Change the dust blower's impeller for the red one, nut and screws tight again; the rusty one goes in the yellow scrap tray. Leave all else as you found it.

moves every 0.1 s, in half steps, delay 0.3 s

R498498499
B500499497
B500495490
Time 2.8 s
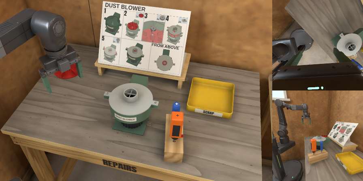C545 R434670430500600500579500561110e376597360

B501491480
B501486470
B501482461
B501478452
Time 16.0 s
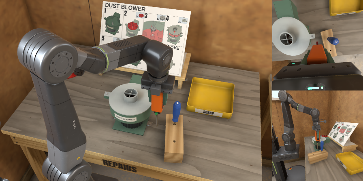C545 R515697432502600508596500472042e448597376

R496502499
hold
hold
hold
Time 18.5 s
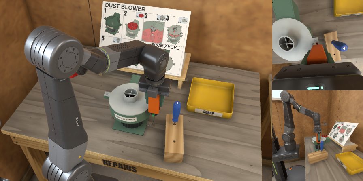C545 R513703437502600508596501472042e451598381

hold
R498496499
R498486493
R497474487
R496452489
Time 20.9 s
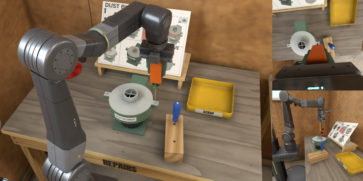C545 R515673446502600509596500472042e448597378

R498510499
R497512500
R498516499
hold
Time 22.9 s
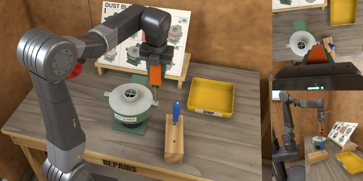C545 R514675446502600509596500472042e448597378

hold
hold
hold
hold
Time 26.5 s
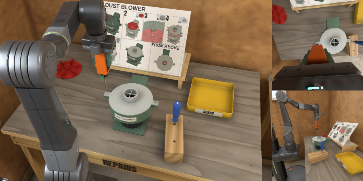C545 R464673461502600509596500472042e440596368

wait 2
R503504497
R503510497
R503514497
R501512498
R500512500
R500518500498500499500
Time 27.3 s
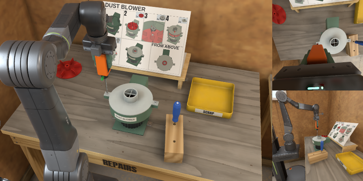C545 R465675460502600509596500472042e440596368

hold
hold
hold
hold
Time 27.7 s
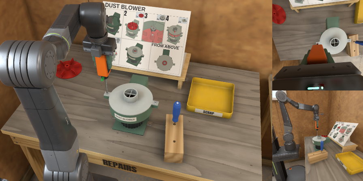C545 R465675460502600509596501472042e440596369

hold
hold
hold
hold
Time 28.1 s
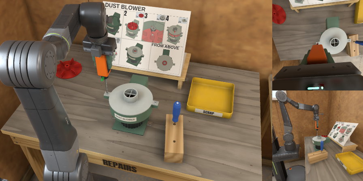C545 R465675460502600509596501472042e440596368

hold
hold
hold
hold
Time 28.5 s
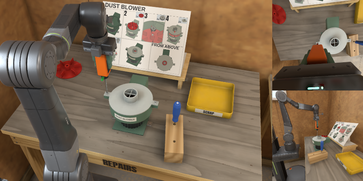C545 R465675460502600509596501472042e440596368

hold
hold
hold
R500522500
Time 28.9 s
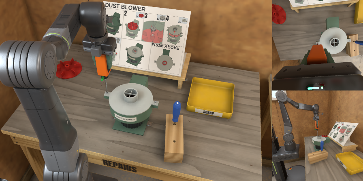C545 R465675460502600509596501472042e440596368

hold
hold
R502522501
hold
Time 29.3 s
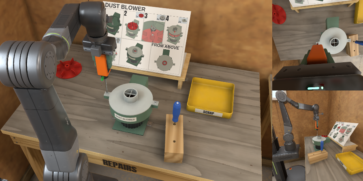C545 R465674460502600509596501472042e440596368

hold
R500522500
hold
hold
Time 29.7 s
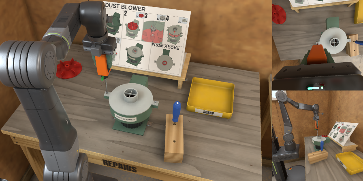C545 R465674460502600509596501472042e440596368

hold
hold
hold
hold
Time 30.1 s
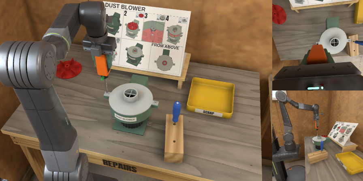C545 R465674460502600509596501472042e440596368

hold
hold
hold
hold
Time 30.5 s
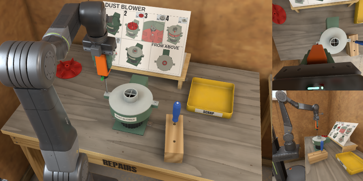C545 R465674460502600509596501472042e440596368

hold
hold
hold
R502506501
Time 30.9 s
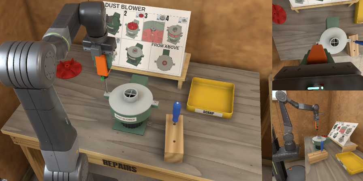C545 R465674460502600509596501472042e440596368

R503488500498502499500
R504460498498512499500
R510438491500522500500
R530436476500530500500
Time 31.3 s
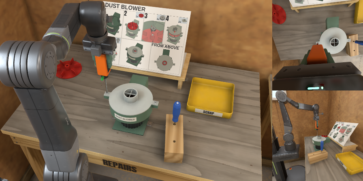C545 R465674460502600508596500472042e440596368

R550448461500534500500
R564474454500536500500
R571500449500536500500
R573516446500536500500
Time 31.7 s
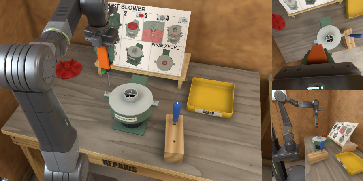C545 R470662457504600508589500455042e440596365

R573522446498536499500
R572524448498536499500
R572526448498536499500
R570526447501536498500
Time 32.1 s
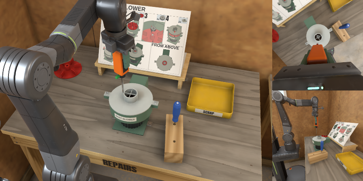C545 R485663446505600507573501432042e438596361

R570526447501536498500
R570526447498536499500
R572526448498538499500
R572526451498538499500
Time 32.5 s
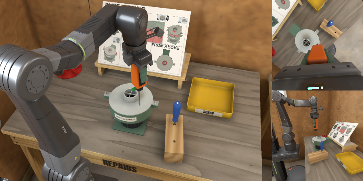C545 R501668434507600505552501415042e437596362

R571526449498536499500
R569530448500536500500
R565536450500536500500
R555550459498534499500
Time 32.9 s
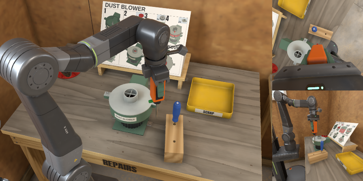C545 R517674423508600502526500403042e440596366

R540560471498532499500
R521554484498524499500
R507538495498516499500
R498518499501508498500
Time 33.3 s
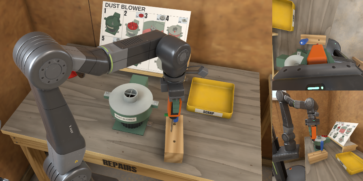C545 R530684413508600500499500400042e447596372

hold
R497498500500500500500
hold
hold
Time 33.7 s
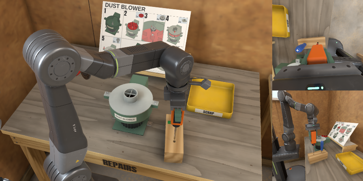C545 R532691411508600499489500401042e451597374

hold
hold
R498512499
R498526499
R500536500
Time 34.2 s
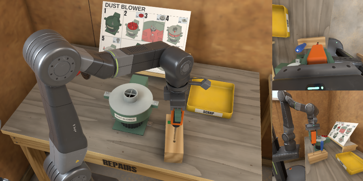C545 R532692411508600499489500401042e451597375

R500540500
R497544500
R497542500
R498540499
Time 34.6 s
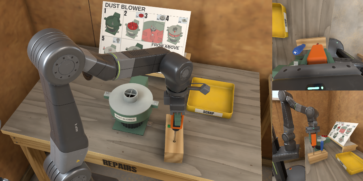C545 R532698411508600499489500401042e453597376

R498534499
R497520500
R497508500
R498502499
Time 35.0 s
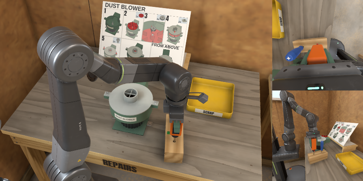C545 R532708411508600499489500401042e457598379

hold
hold
R497500500500500500526
hold
hold
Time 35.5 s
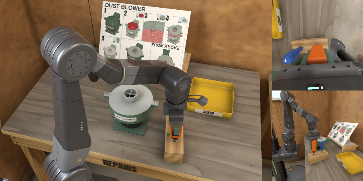C545 R532710411508600499489500401042e459599381

hold
R498500499
hold
R498496499
R497480500
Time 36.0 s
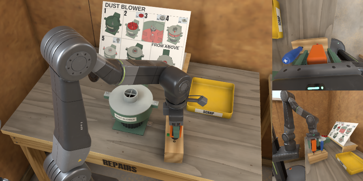C545 R532710411508600499489500401068e459599381

R497462500
R498444499
R500432500500498500500
R496432502500488500500
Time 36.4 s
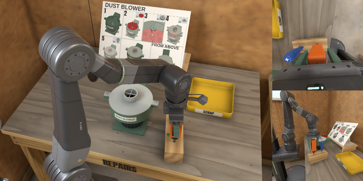C545 R532708411508600499489500401068e458598380

R490438502499478502500
R475448502499470502500
R458460507499466502512
R445482509499464502500
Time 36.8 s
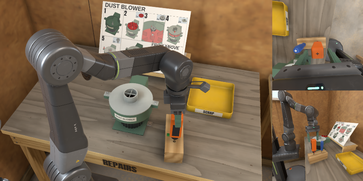C545 R532694411508600500495500400068e452597375

R440502513499464502500
R441512518497464503500
R443514525497464503500
R446516533499464502500
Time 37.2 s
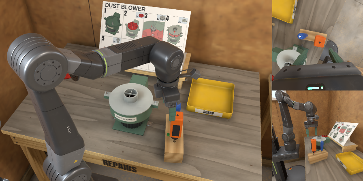C545 R522687413507600501521499402080e444596370

R451516540500464503500
R457516545500466503500
R462518549497466503500
R463516550497464503500
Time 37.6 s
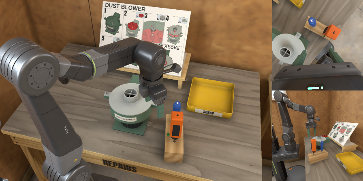C545 R510691419506600501548498412080e440596367

R466516553500464503500
R468516554500464503500
R468516554500464503500
R469516553500464503500
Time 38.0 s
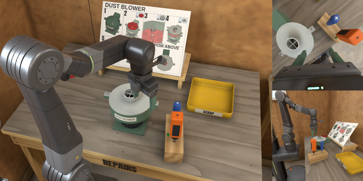C545 R502694430504600500570498428080e442596369

R469514553500464503500
R471514551499466502500
R473514548499468502500
R478510536500476503500
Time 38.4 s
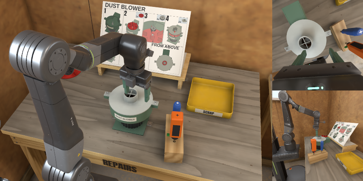C545 R495698442502600500587499450080e444597376

R484506523502484501500
R494502511
R499500502500498500500
hold
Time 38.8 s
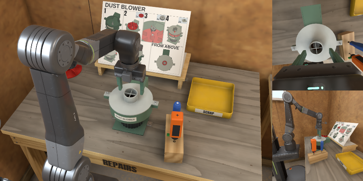C545 R490701452500600500595500470080e446598383

hold
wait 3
R497512500
R497526500
R500534500
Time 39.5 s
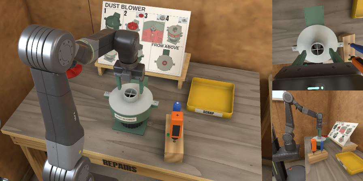C545 R489701453500600500596500472080e446598384

R500536500
R498532499
R498526499
R498514499
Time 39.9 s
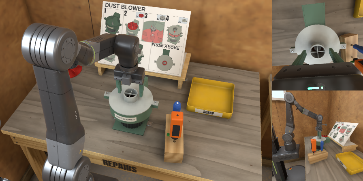C545 R489707453500600500596500472080e447598387

hold
hold
R501498498502498501460
R500500500500498500460
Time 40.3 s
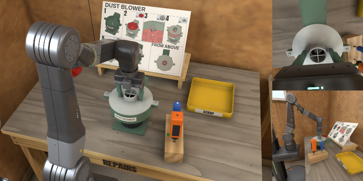C545 R489712453500600500596500472080e448599390

R498500499500500500460
hold
R500498497500500500460
R500498500500500500490
R500498500500500500490
